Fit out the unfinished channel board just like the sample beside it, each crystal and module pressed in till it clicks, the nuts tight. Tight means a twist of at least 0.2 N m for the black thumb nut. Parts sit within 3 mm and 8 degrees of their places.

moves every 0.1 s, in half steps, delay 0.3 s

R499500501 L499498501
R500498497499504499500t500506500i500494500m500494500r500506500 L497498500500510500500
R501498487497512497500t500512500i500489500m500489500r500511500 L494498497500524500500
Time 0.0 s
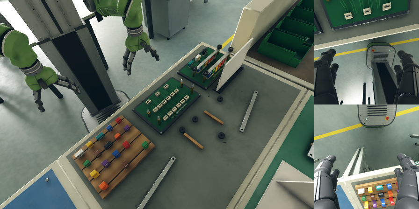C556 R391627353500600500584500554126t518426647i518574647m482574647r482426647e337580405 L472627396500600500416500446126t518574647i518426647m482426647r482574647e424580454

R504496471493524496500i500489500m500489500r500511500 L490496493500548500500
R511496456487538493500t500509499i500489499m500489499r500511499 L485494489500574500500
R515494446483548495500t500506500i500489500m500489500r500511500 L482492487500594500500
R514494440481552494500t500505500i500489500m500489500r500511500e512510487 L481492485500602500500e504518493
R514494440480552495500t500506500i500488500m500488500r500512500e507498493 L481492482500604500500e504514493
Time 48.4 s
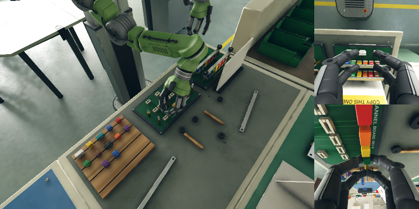C556 R499643342464585461572499431007t518489646i518512646m482504643r482495643e457592407 L539620436500600500569500572032t518524647i518476647m482476647r482524647e494580494

R497492500i500460474m500470479r500531479
R497492500
R499492502r500530479
Ri500462475m500471480r500529480
hold
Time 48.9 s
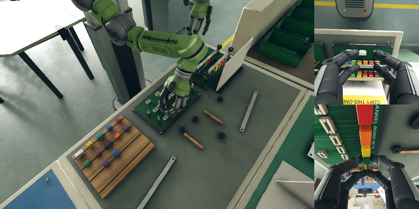C556 R499643342464585462572499431007t518489646i518512646m482504643r482495643e456592407 L540620435500600500569500572032t518524647i518476647m482476647r482524647e494580493

R499494502t500521489i500470483m500478486r500522486
R499496502t500507497i500489496m500492496r500508496
R499498502t500499500i500500501m500501500r500499500
Rt500499500i500501500
Rt500499500i500502500m500501500r500499500
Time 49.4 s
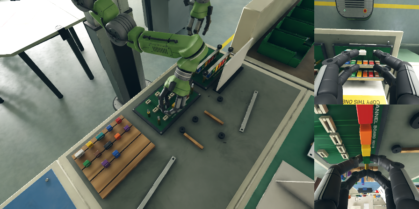C556 R499643342463585461572500431007t519489646i518512646m482504643r482495643e456592407 L540620435500600500569500572032t518524647i518476647m482476647r482524647e494580494

R499498502t500499499i500502499m500502500r500499500
R499494502t500495499i500505499m500507500r500494500
R499482502t500492500i500507500m500511502r500490502
R494470498t500494500i500506500m500511502r500490502
R477456484m500508502r500492502
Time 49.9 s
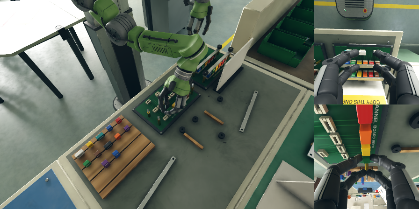C556 R499643342464585461572499431013t519485646i518515647m482507644r482492644e456592407 L540620435500600500569500572032t518524647i518476647m482476647r482524647e494580494

R456450468m500505501r500495501
R432464447499500502500t500501501m500503501r500497501
R416484432498502503500
R407502424
R405508423498500503500
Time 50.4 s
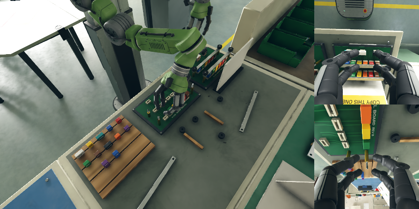C556 R496635340464585461572499431026t519478646i518521646m482518645r482482646e454591406 L540620435500600500569500572032t518524647i518476647m482476647r482524647e494580494

R405508423498500503500
R406508426498500503500
R410508427498500503500
R412510431498500503500
R423512440496500502500
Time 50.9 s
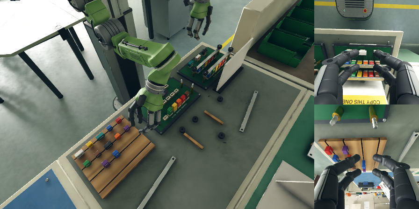C556 R472634319462584461572500431026t519479647i518521646m482520646r482480647e445593401 L540620435500600500569500572032t518524647i518476647m482476647r482524647e494580494

R439514452
R461512469
R480510484
hold
R499500502499500502500
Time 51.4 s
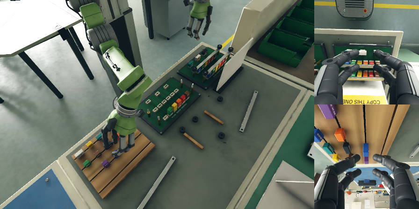C556 R452637303460583460572500430026t519480647i518521646m482520646r482480647e439593395 L539620435500600500569500572032t518524647i518476647m482476647r482524647e494580494

hold
hold
R498514503t500504500i500498500m500498500r500503500
R496528502t500506500i500496500m500496500r500505500
R498532503
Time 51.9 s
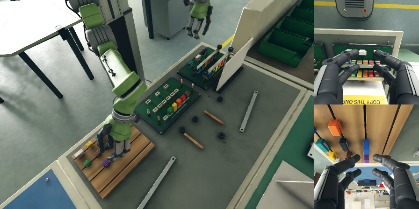C556 R448639299460582459572500430026t519480647i518521646m482520646r482480647e438593394 L540620435500600500569500572032t518524647i518476647m482476647r482524647e494580494

R500524503t500504500i500496500m500496500r500505500
R500514503i500496500m500496500r500504500
Ri500496500m500496500
Rt500504499i500496499m500496499r500504499
R499496502t500510496i500489496m500489496r500512495
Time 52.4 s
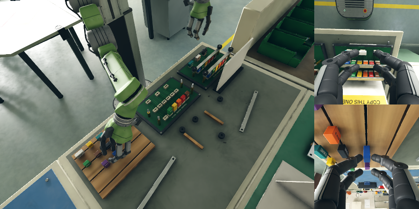C556 R448645300460582459572500430016t519485647i518517646m482517646r482484647e438594394 L539620435500600500569500572032t518524647i518476647m482476647r482524647e494580494

R499484502t500514494i500484493m500484493r500517492
R502468504t500510496i500487495m500490496r500511495
R516446515t500507498i500490497m500497499r500503499
R535432530t500505498i500493497m500500501r500500501
R557434550t500503499i500495498m500502501r500499501
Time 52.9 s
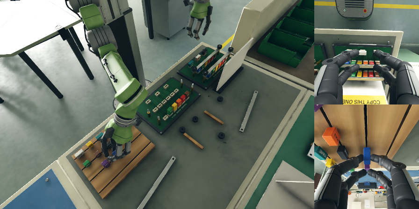C556 R448644300460582459572500430009t519489646i518514646m482507644r482494643e438594394 L539620435500600500569500572032t518524647i518476647m482476647r482524647e494580494

R575444564i500496499m500503501r500498501
R586456572t500502499i500497499m500503501r500497501
R592464574m500503501r500497501
R593468576t500501499i500498499r500497501
R592470577t500501500m500502501r500497501
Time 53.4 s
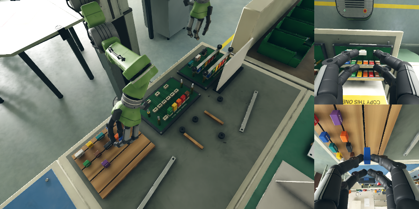C556 R459630308460582458572500431010t519489647i518515646m482509645r482493644e442593398 L539620435500600500569500572032t518524647i518476647m482476647r482524647e494580494

R590480576i500498500
R586496572t500502500i500497499m500501500r500499500
R570526560i500498500
R553554546m500501500
R532568527r500499500
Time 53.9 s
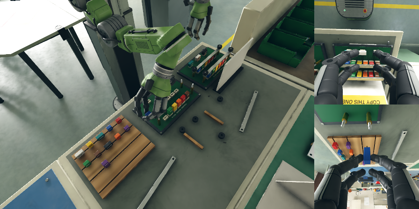C556 R483622328460582459572500430012t519488647i518515646m482512646r482489646e451590403 L540620435500600500569500572032t518524647i518476647m482476647r482524647e494580494

R515564514t500501499
R502546507i500498499m500501500
R498528503
R499512502
Rt500503499i500495498m500498499r500502499
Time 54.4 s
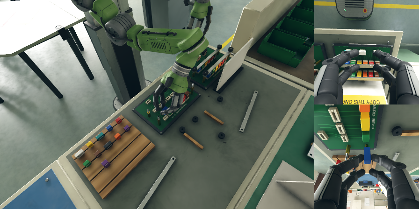C556 R495635338459582459571501430012t519488647i518516647m482513646r482489646e456591406 L540620435500600500569500572032t518524647i518476647m482476647r482524647e494580494

Rt500505498i500491497m500494498r500506498
Rt500506498i500490497m500493498r500507498
Rt500510496i500486495m500489496r500511496
R496506502t500520490i500473486m500479488r500521488
R496514502t500528484i500462476m500469479r500530479
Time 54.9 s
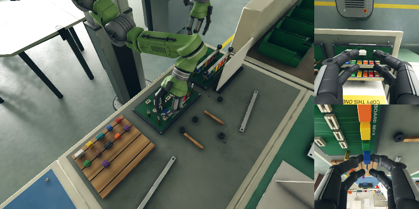C556 R495638338460582459572500430011t519488647i518515646m482512645r482490645e456592406 L540620435500600500569500572032t518524647i518476647m482476647r482524647e494580494

R496518502t500525485i500464478m500472482r500527482
R497516500498498499500t500524486i500465479m500474484r500526484
R499518502t500523487i500467481m500475485r500524485
R499516502t500522488m500476485
R499518502
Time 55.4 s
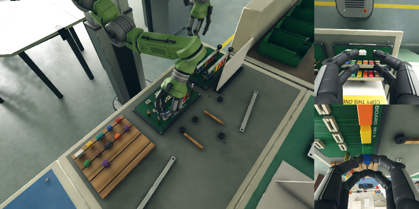C556 R495641338460582459572500430007t519490646i518513646m482506643r482496643e456592406 L540620435500600500569500572032t518524647i518476647m482476647r482524647e494580494

R498522503
R496522502
R497518500t501524487m500475485r500525485
R497504500t501525486i500466480m500474484r500526484
R497492500i500465480m500473483r500527483
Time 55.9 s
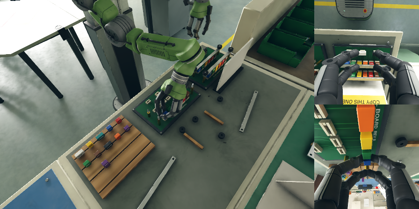C556 R495643338461582458572499431007t518490646i518513645m482506643r482496643e455593406 L539620436500600500569500572032t518524647i518476647m482476647r482524647e494580494

R499490502
hold
Ri500467480m500474484r500525484
Rt500524487i500467481m500475485r500524485
Rt500518491i500475487m500481490r500519490
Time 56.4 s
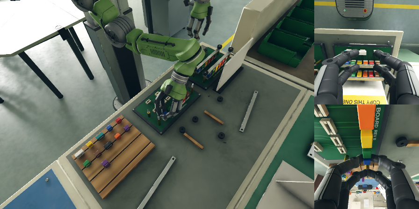C556 R495643338460582459572500431007t519490646i518513646m482506643r482496643e455593407 L540621435500600500569500572032t518524647i518476647m482476647r482524647e494580493

R500494503t500506498i500491497m500493497r500507497
R500496503t500499500i500501500m500501500r500499500
R499498502t500499500
R499498502t500499499i500502499m500501499r500499499
R499496502t500499499m500501499r500498499
R499494502t500495500i500505500m500506501r500493501
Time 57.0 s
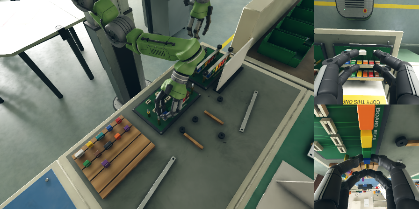C556 R495643338460582458572500431011t519488647i518515647m482508644r482495644e455593407 L540620435500600500569500572032t518524647i518476647m482476647r482524647e494580494

R499484502t500491500i500507500m500509502r500489502
R494470501t500493500i500505501m500510503r500489503
R481448492r500491502
R461438482m500505501
R434452464503502500500i500499500r500497501
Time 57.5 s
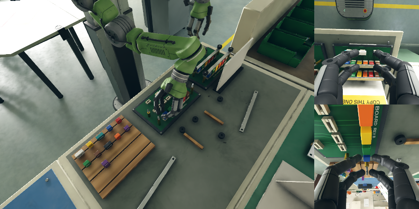C556 R495640338461582458572499431023t519481646i518520646m482514645r482487644e455593407 L540620435500600500569500572032t518524647i518476647m482476647r482524647e494580494

R410478450503502500500r500498501
R398500443e452506493 Le501502498
R394512440500500500500
R394516440501500498500
R393520442
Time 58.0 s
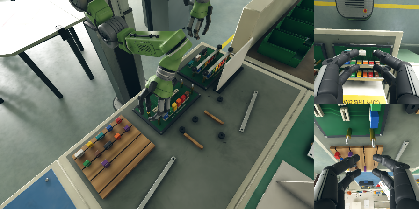C556 R480630329461583460572500431026t519479646i518521647m482520646r482480646e449593405 L540620435500600500569500572032t518524647i518476647m482476647r482524647e494580494

R396518441
R395518443500500500500
R398516443501500498500
R402518446
R417520453
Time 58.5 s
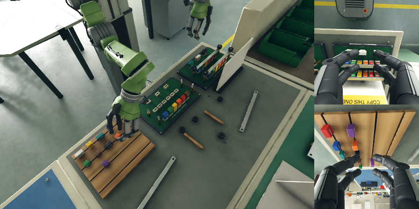C556 R455635315462584461572500430026t519479646i518521647m482521646r482479647e438596403 L540620435500600500569500572032t518524647i518476647m482476647r482524647e494580494

R433520465500500500500
R457516477
R477512490
R491506498
R499500502498500499500
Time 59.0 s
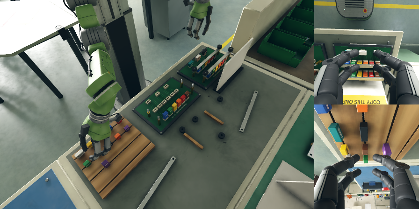C556 R431640301463585462572500430026t519479646i518521646m482521646r482479647e431596398 L539620435500600500569500572032t518524647i518476647m482476647r482524647e494580494

hold
hold
R500512500t500502500i500497500m500498500r500503500
R500526500t500504500i500495500m500496500r500505500
R500530503r500505500
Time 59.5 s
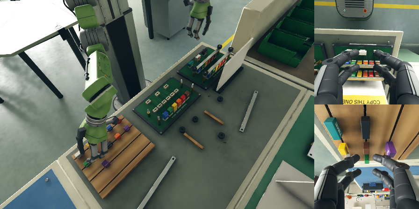C556 R429642300463585462572500430026t519479646i518521647m482521646r482479647e430596397 L539620435500600500569500572032t518524647i518476647m482476647r482524647e494580494

R500526503t500504500i500495500m500496500r500505500
R500514503t500504500i500496500m500496500r500504500
Rt500504500m500496500
Rt500503499i500494498m500495499r500506498
R500494503t500513494i500479490m500480491r500521490
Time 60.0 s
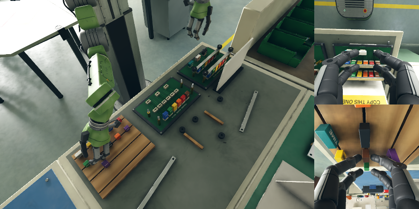C556 R429648299463585462571500430016t519483646i518516647m482516646r482485647e430597397 L539620435500600500569500572032t518524647i518476647m482476647r482524647e494580494

R500482503t500522488i500467481m500469482r500533481
R503466505t500523488i500468481m500472483r500529482
R518444519t500521489i500470483m500477486r500523486
R540430539t499520491i500472485m500478488r500521488
R565438563t499519491i500473486m500480489r500520489
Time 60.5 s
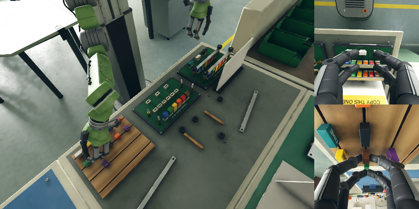C556 R429646300463585462572500430008t519487645i518511645m482506643r482496643e430597397 L539620435500600500569500572032t518524647i518476647m482476647r482524647e494580494

R585460582t500518491i500474486r500519489
R596478591t500517492i500475487m500482490r500518490
R601486595t500516493i500476488m500484492r500516491
R601490595t500515493i500478489m500485492r500515492
R601492595t500514494i500478490m500485493
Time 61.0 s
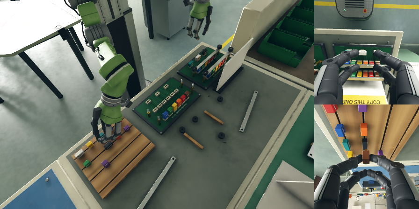C556 R444633314464585461572499431008t518487645i518511645m482506643r482496643e432597404 L539620435500600500569500572032t518524647i518476647m482476647r482524647e494580494

R600492596i500480490m500486493r500513493
R600492596t500513495i500480491m500487494
R600490596i500481491m500488494r500512494
R601490595t500512495i500482492m500489495r500511495
R601492595t500511495i500484493m500490496r500509496
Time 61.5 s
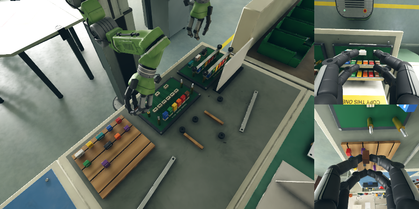C556 R471630338463584461572499430008t519487646i518511646m482507643r482496643e438597412 L540620435500600500569500572032t518524647i518476647m482476647r482524647e494580493

R600496593t500509496i500487495m500493497r500507497
R593510588t500508497i500488496m500494498r500506498
R582526580t500507497i500490496m500495498r500504498
R558546558t500506497m500497498r500503498
R534556534t500505498i499492497m500498499r500502499
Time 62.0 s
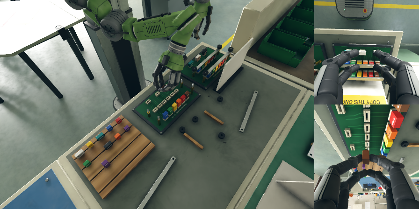C556 R497629362463584461572500430009t519487646i518512646m482507644r482496644e449592416 L540620435500600500569500572032t518524647i518476647m482476647r482524647e494580494

R513548515t500504499i499493498m500499500r500501500
R502530507t500507497i499491496m500496498r500504498
R497514500t500509496i499488495m500493497r500507497
Rt500508497i499489496m500495498r500505498
Rt500508497i499489496m500495498r500505498
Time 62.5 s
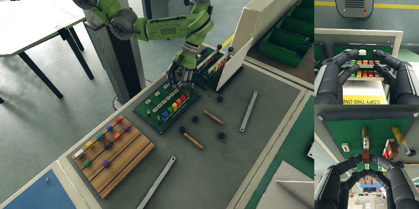C556 R508640373462584462571500430010t519486646i518512646m482508644r482494644e458593418 L540620435500600500569500572032t518524647i518476647m482476647r482524647e494580494

Rt500509497i499488496m500494498r500506498
Rt500508497i499488496
Ri499489496m500495498r500504498
Rt500505498i499491496m500498499r500502499
Rt500504499i499494498m500499500r500499500
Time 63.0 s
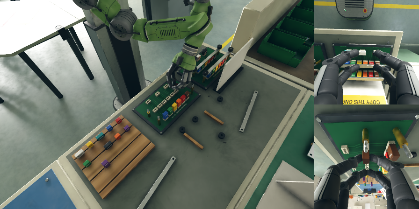C556 R508641373463585462572500430009t519487646i518512647m482508644r482495644e457594419 L540620435500600500569500572032t518524647i518476647m482476647r482524647e494580494

R497498500t500503499i499495498m500501501r500499501
Rt500503499i499496499m500502501r500498501
Rt500502499i499497499m500502501r500498501
Ri499498499m500502501r500498501
R497504500t500508497i499489495m500494497r500506497
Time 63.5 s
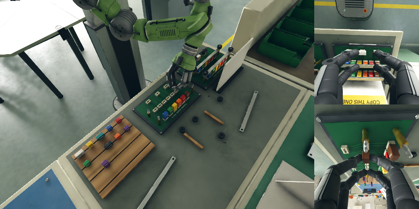C556 R508641372463585462572500430010t519486647i518512647m482509645r482494645e457594419 L540620435500600500569500572032t518524647i518476647m482476647r482524647e494580494

R497512498t500518492i499476488m500480490r500520489
R497516498t500526485i499464477m500469479r500531479
R497518500t500528483i499461474m500468478r500532477
R497516500t500527485i499461475r500531479
R499516502t500527485i499460474r500531478
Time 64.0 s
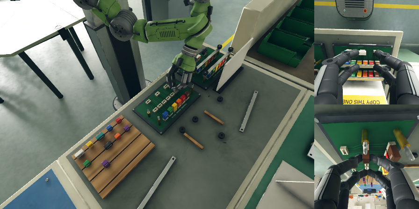C556 R508643372463585462572500430008t519488646i518512646m482507644r482496644e457594418 L540620435500600500569500572032t518524647i518476647m482476647r482524647e494580494

R500516500t500528484i499459472m500467477r500532477
R497522500i499460473
R496522499
hold
R498512499
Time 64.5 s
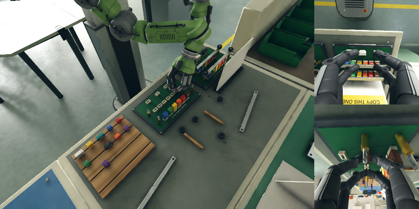C556 R508646372463585462572499430007t518488645i518511646m482506643r482496643e457595418 L539620436500600500569500572032t518524647i518476647m482476647r482524647e494580494

R497498498i500459472r500533476
R498490499
hold
Ri500460473m500468478r500532477
R497492500t500528484i500462474m500469479r500531478
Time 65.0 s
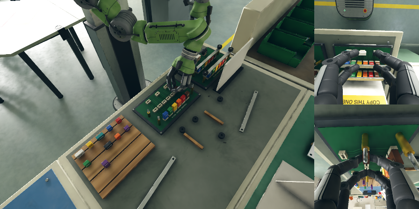C556 R508646372463585462572500430007t519488646i518511646m482506643r482497643e457595418 L540620435500600500569500572032t518524647i518476647m482476647r482524647e494580493

hold
Rt499526485i500462475m500470480r500529480
R499496502t500514494i500479490m500484492r500516492
R497498500t500501500i500500501m500499500r500501500
R497498500t500499500i500501500m500501500r500499500
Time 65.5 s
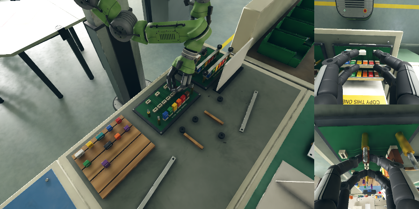C556 R508646372463585462572500430007t519488646i518511646m482506643r482497643e457595418 L540620435500600500569500572032t518524647i518476647m482476647r482524647e494580494

Rt500499500i500501500m500501500
R497498500t500499499i500501499m500501499r500499499
R498496499t500498499i500502499m500502499r500498499
R497488500t500493500i500508499m500508501r500489501
R499476502t500492500m500510502r500488502
R481466492t500495501m500509503r500488503
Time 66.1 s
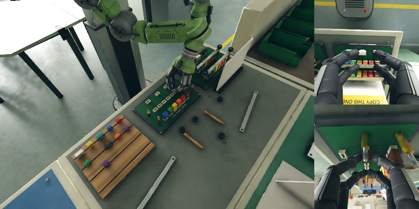C556 R508646372463585462572500430013t519485646i518514647m482509644r482494644e457595418 L540620436500600500569500572032t518524647i518476647m482476647r482524647e494580494

R451458475t500499500i500502501m500506502
R421466455t500501500r500496501
R400482442m500502500
R387498437
R384504434m500501500
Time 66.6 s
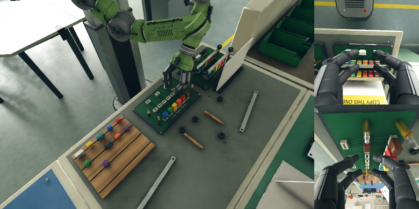C556 R504639370464585462572500430027t519478647i518521646m482519646r482481646e454595418 L540620435500600500569500572032t518524647i518476647m482476647r482524647e494580494

R384504434
R384504434
R385504436
R387506437
R398508443
